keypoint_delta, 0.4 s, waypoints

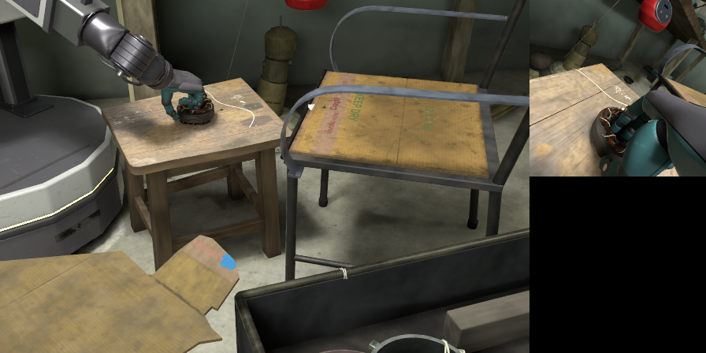R -190 550 1173, -1 98 21, 74 -14 66, 33, tips 16 22 122, 22 71 123, 2 69 123, -8 29 68, -17 31 59. Camera 939, 0 53 85, 100 1 0

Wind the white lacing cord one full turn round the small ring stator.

R500480499504500505496500499t499501500i501501500m504502500r499503509l500501506
